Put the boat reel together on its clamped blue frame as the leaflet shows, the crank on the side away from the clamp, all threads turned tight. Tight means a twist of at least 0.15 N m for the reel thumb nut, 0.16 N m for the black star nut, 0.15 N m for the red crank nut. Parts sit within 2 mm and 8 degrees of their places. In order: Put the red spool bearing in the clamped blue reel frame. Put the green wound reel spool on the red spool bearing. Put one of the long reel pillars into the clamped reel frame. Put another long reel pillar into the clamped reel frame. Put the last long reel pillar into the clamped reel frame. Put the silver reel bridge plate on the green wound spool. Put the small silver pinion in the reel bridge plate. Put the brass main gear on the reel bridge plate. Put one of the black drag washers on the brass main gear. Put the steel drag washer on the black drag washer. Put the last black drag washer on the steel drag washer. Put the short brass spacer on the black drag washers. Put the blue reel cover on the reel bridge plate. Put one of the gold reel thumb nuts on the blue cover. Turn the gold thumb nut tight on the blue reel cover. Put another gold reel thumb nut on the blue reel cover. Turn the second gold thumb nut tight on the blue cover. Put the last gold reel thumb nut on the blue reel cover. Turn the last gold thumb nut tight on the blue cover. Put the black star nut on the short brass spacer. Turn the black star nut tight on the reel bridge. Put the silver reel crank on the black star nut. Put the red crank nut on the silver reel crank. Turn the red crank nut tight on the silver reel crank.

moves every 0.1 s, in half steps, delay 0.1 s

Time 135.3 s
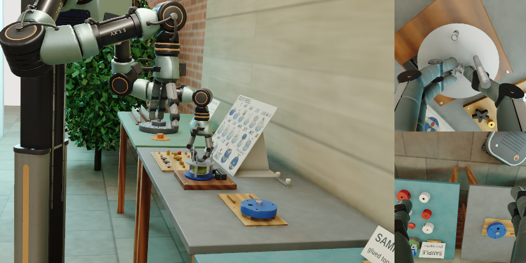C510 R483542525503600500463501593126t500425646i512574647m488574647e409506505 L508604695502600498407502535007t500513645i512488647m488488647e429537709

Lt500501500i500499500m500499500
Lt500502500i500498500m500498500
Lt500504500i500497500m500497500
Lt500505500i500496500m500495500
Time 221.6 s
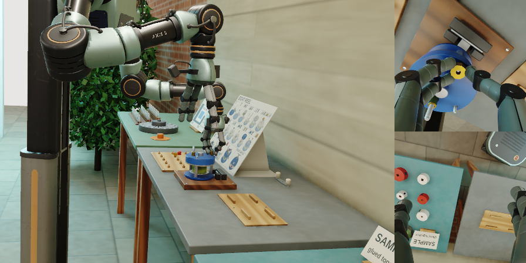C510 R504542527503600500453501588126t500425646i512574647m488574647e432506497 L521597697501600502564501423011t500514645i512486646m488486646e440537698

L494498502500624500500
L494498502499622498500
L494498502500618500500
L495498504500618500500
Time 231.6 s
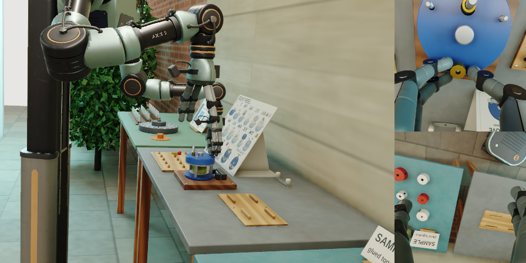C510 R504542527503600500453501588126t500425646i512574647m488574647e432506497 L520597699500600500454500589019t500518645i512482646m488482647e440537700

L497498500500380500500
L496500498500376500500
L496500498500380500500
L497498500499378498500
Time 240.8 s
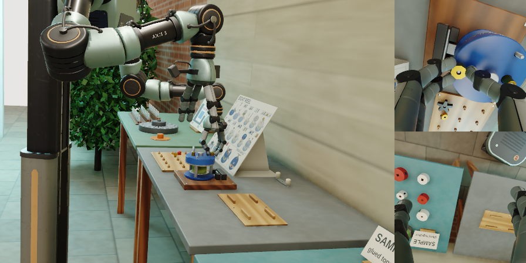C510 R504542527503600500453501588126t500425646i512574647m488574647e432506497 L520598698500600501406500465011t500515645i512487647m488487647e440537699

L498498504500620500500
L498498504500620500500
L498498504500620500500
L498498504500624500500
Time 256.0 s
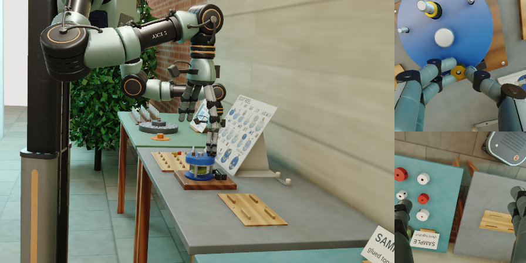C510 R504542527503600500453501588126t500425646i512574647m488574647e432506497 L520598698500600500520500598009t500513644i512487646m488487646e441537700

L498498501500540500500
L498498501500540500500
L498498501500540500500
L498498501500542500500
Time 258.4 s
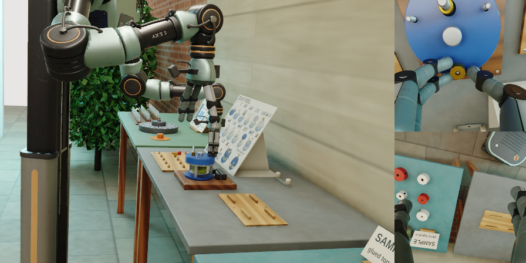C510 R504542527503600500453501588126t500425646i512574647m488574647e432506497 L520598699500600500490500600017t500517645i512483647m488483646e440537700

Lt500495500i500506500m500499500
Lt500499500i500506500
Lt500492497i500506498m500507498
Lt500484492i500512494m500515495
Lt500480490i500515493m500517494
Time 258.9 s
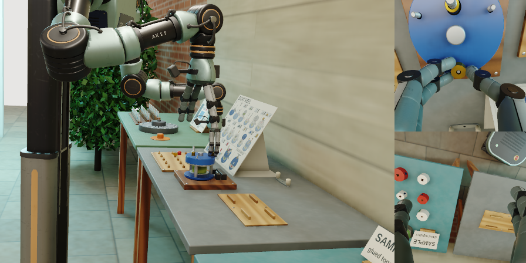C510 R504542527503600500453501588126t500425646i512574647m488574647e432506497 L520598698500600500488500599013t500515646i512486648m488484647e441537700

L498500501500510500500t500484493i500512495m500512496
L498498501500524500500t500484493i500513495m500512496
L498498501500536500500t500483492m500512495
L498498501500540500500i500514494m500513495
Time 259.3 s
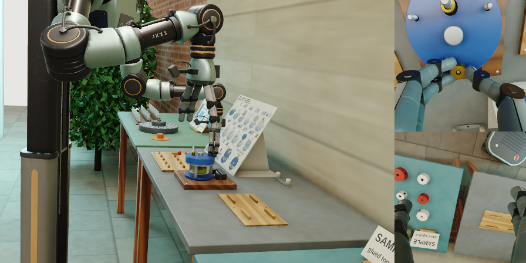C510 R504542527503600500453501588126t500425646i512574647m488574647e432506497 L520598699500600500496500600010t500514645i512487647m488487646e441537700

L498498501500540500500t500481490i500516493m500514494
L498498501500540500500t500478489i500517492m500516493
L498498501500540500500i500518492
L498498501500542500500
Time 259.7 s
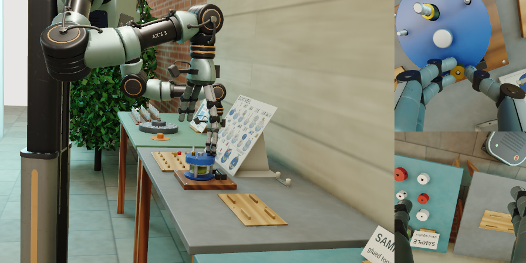C510 R504542527503600500453501588126t500425646i512574647m488574647e432506497 L520598699500600500524500597009t500513645i512487646m488487646e441537700

L497498500502542499500
L497498500502540499500
L496498501500532500500
Lm500513495
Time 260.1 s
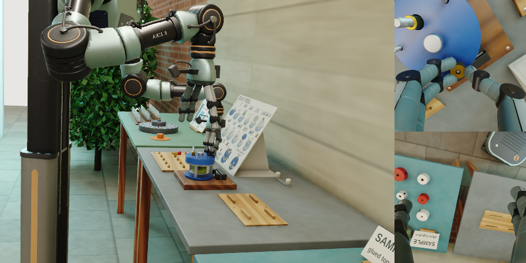C510 R504542527503600500453501588126t500425646i512574647m488574647e432506497 L521598698500600500551500586008t500513645i512486646m488489645e441537700

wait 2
L494498502500500500500t500489495i500510496m500506497
Lt500501500i500501500m500500499
Lt500502500i500499500m500499500
Lt500503500i500498500m500497500
Lt500503500i500497500m500496500
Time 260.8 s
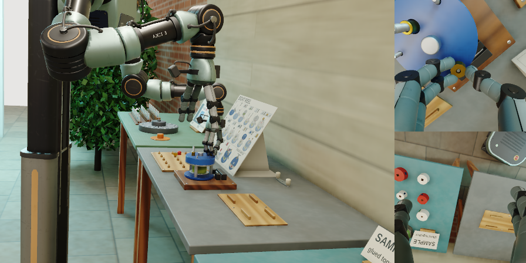C510 R504542527503600500453501588126t500425646i512574647m488574647e432506497 L521598698500600500557500582012t500516645i512484647m488489646e441537700

Lt500504500i500496500m500493500
L495500504i500496499m500492500
Li500498499m500493500
Li500499500m500496501
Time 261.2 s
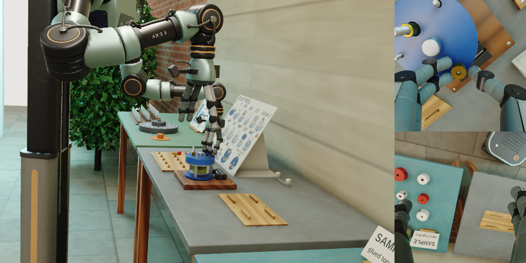C510 R504542527503600500453501588126t500425646i512574647m488574647e432506497 L520598699500600500557500582021t500519645i512481646m488482646e441537700

Lt500501500m500499501
L498498501500478500500
L496498501500440500500
L496500501500412500500i500501500m500501500
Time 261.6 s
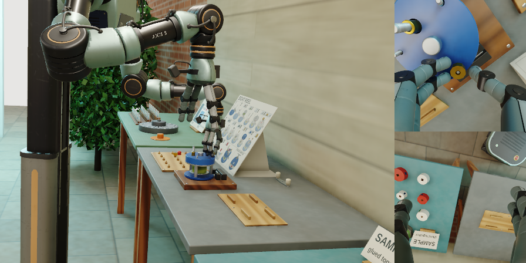C510 R504542527503600500453501588126t500425646i512574647m488574647e432506497 L520598699500600500547500588023t500520645i512480647m488480647e441537700

L496500501500402500500
L498498501500422500500t500496500i500505500m500505500
L498498501500458500500i500505500m500505500
Lt500496500i500505500m500505500
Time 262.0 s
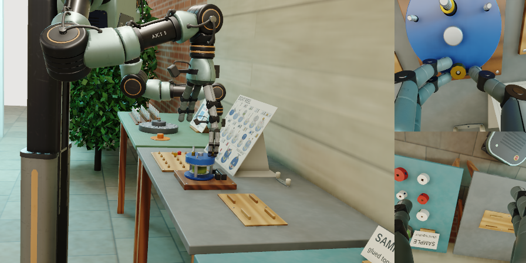C510 R504542527503600500453501588126t500425646i512574647m488574647e432506497 L520598699500600500490500600020t500519645i512482647m488482647e441537700

Lt500496500i500505500m500505500
Lt500496500i500501500m500505500
Lt500499500i500501499m500501499
L497500503t500492497i500507497m500507497
Lt500484492i500514494m500513494
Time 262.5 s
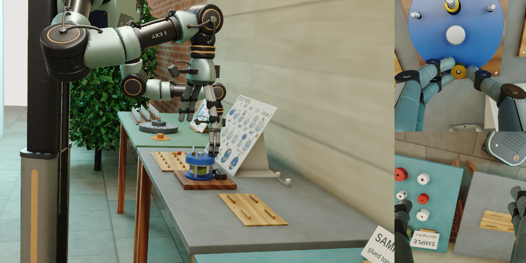C510 R504542527503600500453501588126t500425646i512574647m488574647e432506497 L520598698500600500489500599014t500516646i512485647m488485647e441537700

hold
Lm500513495
L498498501500508500500t500486494
L498498501500522500500
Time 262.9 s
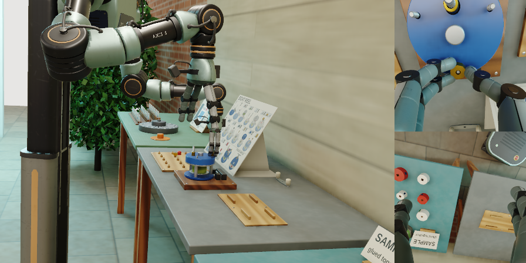C510 R504542527503600500453501588126t500425646i512574647m488574647e432506497 L520598699500600500489500599010t500514644i512487646m488487646e441537700

L498498501500536500500
L498498501500540500500
L498498501500540500500t500484493i500515495m500513495
L497498503499540498500t500481491i500517493m500514494
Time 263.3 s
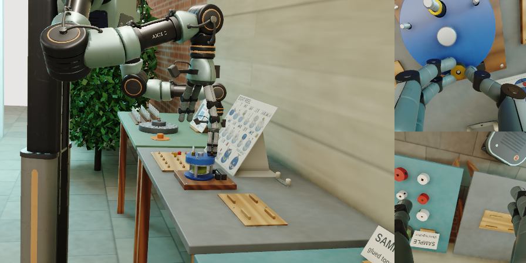C510 R504542527503600500453501588126t500425646i512574647m488574647e432506497 L520598698499600500514500599010t500514645i512486646m488488646e441537700

L497498503499540498500t500479489i500519492m500515493
L497498503500542500500m500515494
L497498500500540500500
L496498501500540500500t500480490
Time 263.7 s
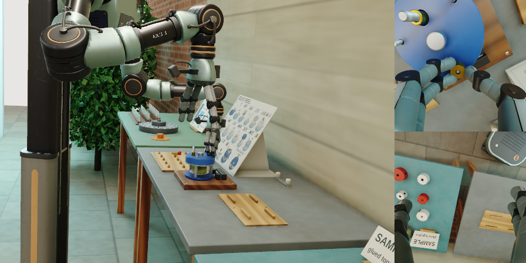C510 R504542527503600500453501588126t500425646i512574647m488574647e432506497 L521598698500600500541500591009t500513644i512486646m488489646e441537700

L496498501502532499500
Li500520491m500511495
L493498504500504500500
hold
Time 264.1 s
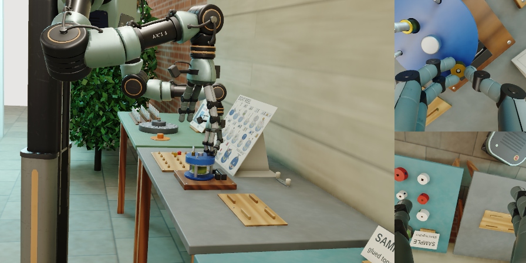C510 R504542527503600500453501588126t500425646i512574647m488574647e432506497 L521598698500600500556500583008t500513644i512486646m488492645e441537700

hold
Lt500489496i500511496m500505498
Lt500501500i500501500m500501500
Lt500502500i500499500m500499500
Lt500503500i500498500m500497500
L494500505t500503500i500497500m500496500
Li500497500
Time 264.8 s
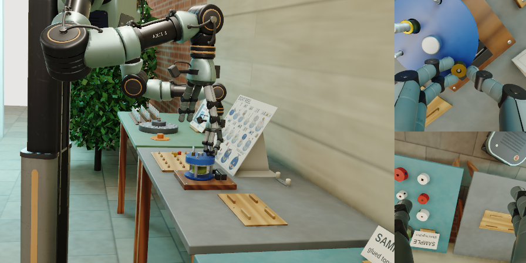C510 R504542527503600500453501588126t500425646i512574647m488574647e432506497 L521598698500600500557500582014t500517645i512483647m488489646e441537700

Li500497500m500496500
Lt500500499i500497500
hold
Lm500499499
L497498503500474500500
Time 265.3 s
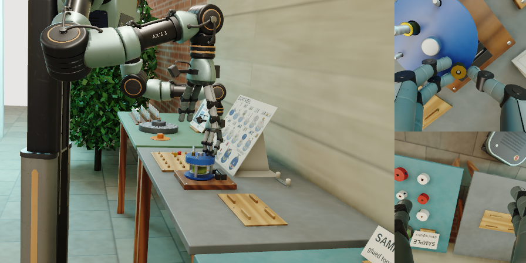C510 R504542527503600500453501588126t500425646i512574647m488574647e432506497 L520598698500600500557500582018t500518644i512481647m488485646e441537700

L498498501500430500500m500501499
L498498501500394500500
L498498501500380500500i500501500m500503499
L497500503500406500500t500498502i500505500m500497501
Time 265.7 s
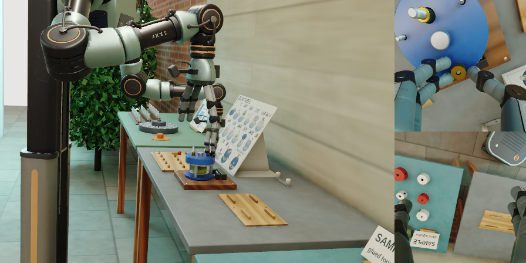C510 R504542527503600500453501588126t500425646i512574647m488574647e432506497 L520598699500600500517500598019t500518644i512480647m488484645e441537700

L496500501500452500500
Lt500498501i500505500
Lt500495500i500505500
Lt500495500i500505500
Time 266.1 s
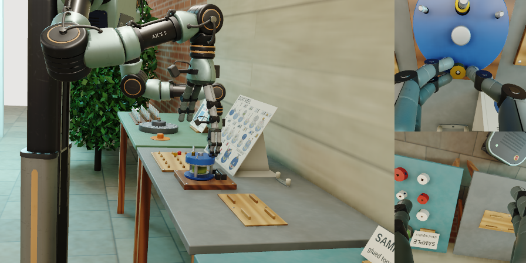C510 R504542527503600500453501588126t500425646i512574647m488574647e432506497 L520598699500600500475500597016t500516646i512484647m488482646e440537700

Lt500499500i500501500
Lt500492496i500507497m500506498
Lt500483492i500513494m500513496
Lt500478488i500518492m500517494
L500498500t500481490i500515493m500513495
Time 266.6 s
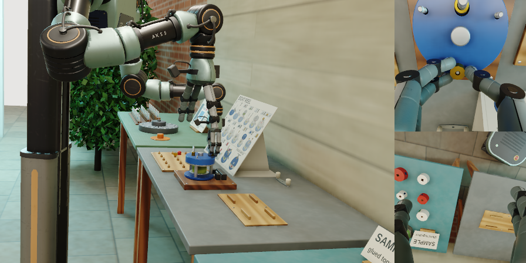C510 R504542527503600500453501588126t500425646i512574647m488574647e432506497 L520598699500600500475500597011t500513645i512487646m488484645e440537700

L500498500500508500500t500480489i500516493m500514495
L500498500500524500500
L502498499499536498500
L500498500499540498500
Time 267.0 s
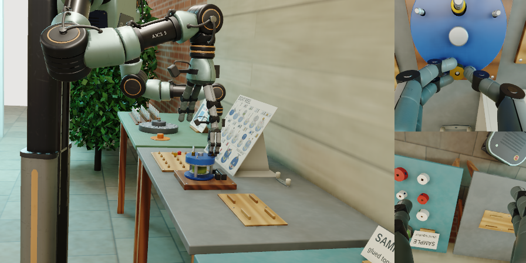C510 R504542527503600500453501588126t500425646i512574647m488574647e432506497 L520598699499600500482500598009t500513644i512488646m488485645e441537700

L500498500500540500500
L500498500500540500500
L500498500500542500500
L497498500502542499500
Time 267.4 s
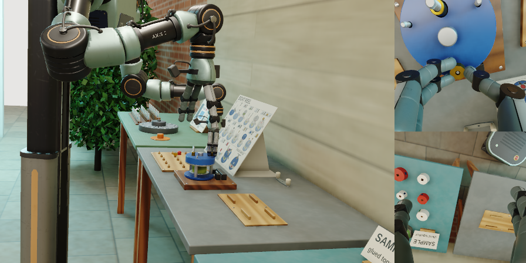C510 R504542527503600500453501588126t500425646i512574647m488574647e432506497 L520598699500600500510500600009t500513644i512486646m488486645e441537700

L497498500502540499500t500480490m500511496
L497498500500540500500
L499498498500532500500
L499498498500518500500
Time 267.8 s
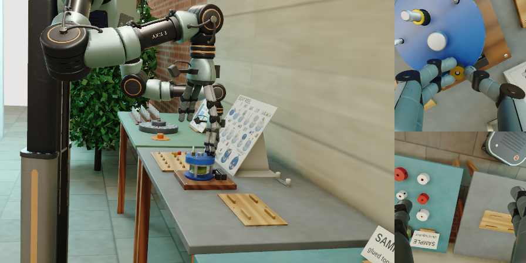C510 R504542527503600500453501588126t500425646i512574647m488574647e432506497 L520598699500600500537500593009t500513644i512487646m488486645e441537700

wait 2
Lt500485493i500512495m500509496
Lt500495498i500504499m500503499
Lt500501500i500499500m500499500
Lt500502500i500498500m500498500
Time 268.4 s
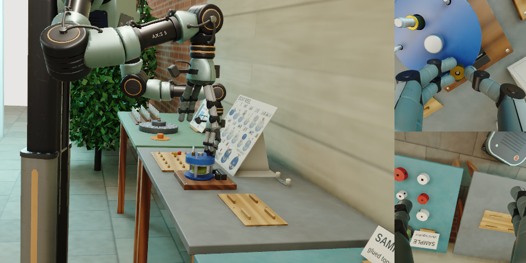C510 R504542527503600500453501588126t500425646i512574647m488574647e432506497 L520598699500600500544500590010t500514645i512487646m488486645e441537700

Lt500503500i500497500m500496500
Li500497500
L498498501
Lm500499500
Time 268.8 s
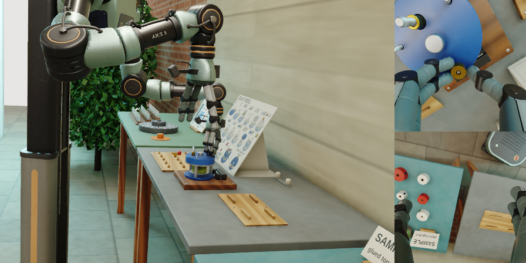C510 R504542527503600500453501588126t500425646i512574647m488574647e432506497 L520598698500600500545500589017t500517645i512483646m488482645e441537700

L497498503500494500500m500501500
L497498503500460500500t500501500i500499500m500501500
L497498503500424500500t500502500i500498500m500500501
L496498501500402500500t500503500m500499501
L496500501500406500500t500497500i500504500m500502501
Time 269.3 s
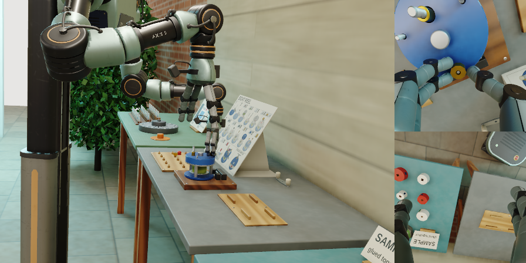C510 R504542527503600500453501588126t500425646i512574647m488574647e432506497 L520598699500600500519500598018t500518645i512482646m488483646e441537700

L496500501500438500500m500504500
hold
L498498501500496500500t500496500i500501500m500505500
Lt500498499i500503499m500502499
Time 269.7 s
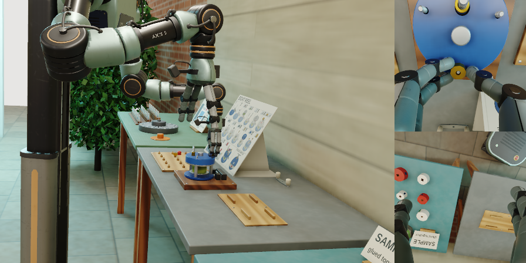C510 R504542527503600500453501588126t500425646i512574647m488574647e432506497 L520598698500600500475500597015t500516645i512484647m488484647e440537700

Lt500489496i500509497m500509497
Lt500481491i500516494m500515494
Lt500479489i500518492m500517492
L498498501499504498500t500479489m500517492
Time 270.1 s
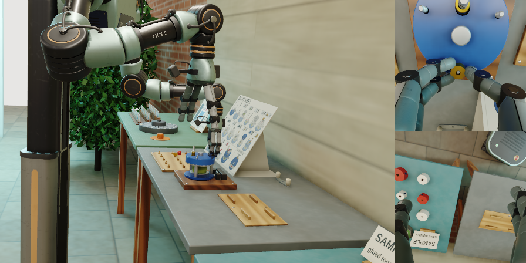C510 R504542527503600500453501588126t500425646i512574647m488574647e432506497 L520598699500600500475500597011t500514645i512486646m488486646e440537700

L498498501499516498500m500517493
L500498500500530500500i500516494
L500498500500538500500m500517493
L500498500500540500500
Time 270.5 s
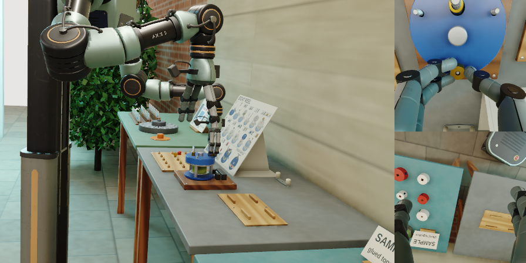C510 R504542527503600500453501588126t500425646i512574647m488574647e432506497 L520598699500600500485500599009t500513644i512488646m488486646e440537700

L498498501500542500500
L497498500500542500500
L496498501500540500500i500518492m500514494
L496498501500540500500
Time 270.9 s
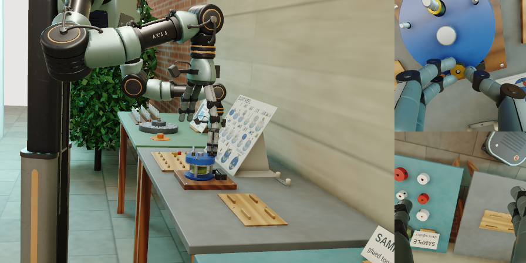C510 R504542527503600500453501588126t500425646i512574647m488574647e432506497 L521598699500600500514500599008t500513644i512486647m488489645e441537700

L494498502500540500500i500520491m500511495
L493498501502538499500
L493498501502526499500
Li500523490m500508496
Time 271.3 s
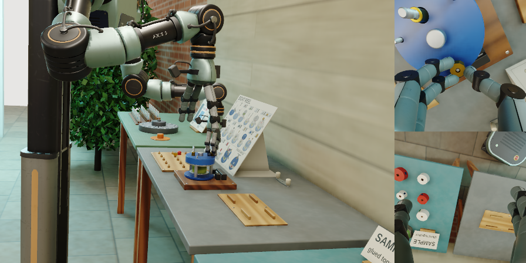C510 R504542527503600500453501588126t500425646i512574647m488574647e432506497 L521598698500600500540500591008t500513644i512484647m488492645e441537700

L491500505
Lm500505498
Lt500484493i500518493m500504498
L491500505501500502500t500495498i500506498m500501499
Lt500501500i500499500m500499500
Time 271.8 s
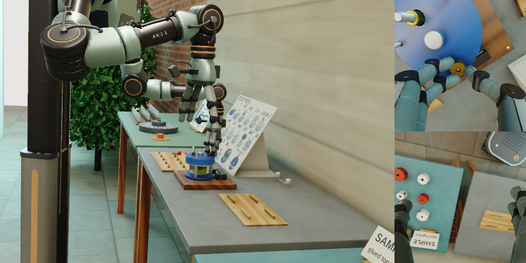C510 R504542527503600500453501588126t500425646i512574647m488574647e432506497 L521598698501600500545500589007t500513644i512484647m488493644e441537700

Lt500502500i500498500m500498500
Lt500503500i500497500m500497500
Lt500504500i500496500m500496500
hold
Li500497500m500498499
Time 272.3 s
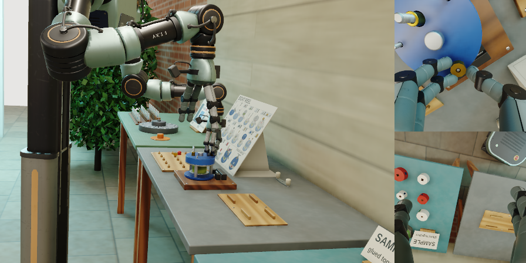C510 R504542527503600500453501588126t500425646i512574647m488574647e432506497 L521598698500600500545500589015t500517645i512481647m488489645e441537700

Lt500500499i500497500
Lt500499500i500499500
hold
Lm500501499
Lm500502499
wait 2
L495478504500492500500
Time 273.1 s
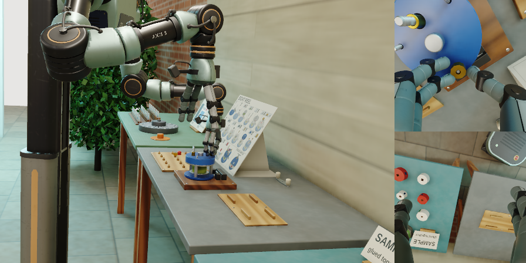C510 R504542527503600500453501588126t500425646i512574647m488574647e432506497 L521598698500600500545500589018t500518645i512478647m488486644e441537700

L495458509500480500500m500503500
L492464519500460500500i500501500
L491484523500440500500t500502500m500497501
L489494527500430500500m500494502
